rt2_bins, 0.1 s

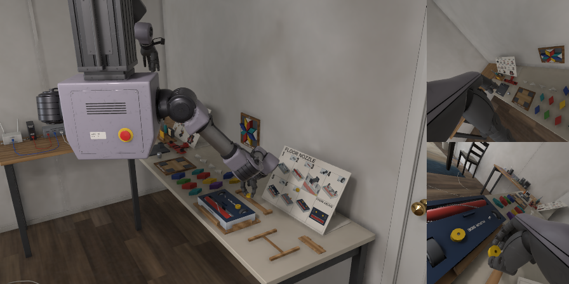R 436 -484 89, 2 2 -100, 67 74 2, 21, tips 15 26 125, 22 62 126, 5 62 125, -12 42 57, -28 40 52. L 643 -31 668, 0 0 -100, -100 0 0, 96, tips 15 12 123, 26 -105 124, 5 -106 125, -16 -106 122, -40 -102 103. Base. Camera -1198 -352 967, 94 2 -35, 1 -100 -2

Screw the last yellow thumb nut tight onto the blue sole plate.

0 137 140 129 129 128 156 238 128 128 128 128 128 128 128 128 128 128 128 129 128 128 128 128 128 128 128 128 128 0 128 128 128 128 128 128 128 128 128 128 128 128 128 128 128 128 128 128
